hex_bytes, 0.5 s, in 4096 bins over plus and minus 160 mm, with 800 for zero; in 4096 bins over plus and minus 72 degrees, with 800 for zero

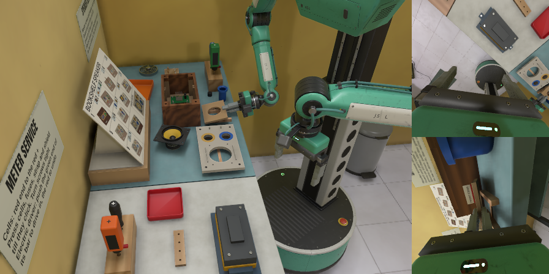R 75 927 1271, -97 21 -11, 21 98 2, 8. L 220 630 617, 0 100 0, -60 0 80, 110. Base. Camera 963, -1 65 76, 100 1 0

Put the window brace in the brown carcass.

7FF63279279E7CC769FFF800800800800800800000800800800
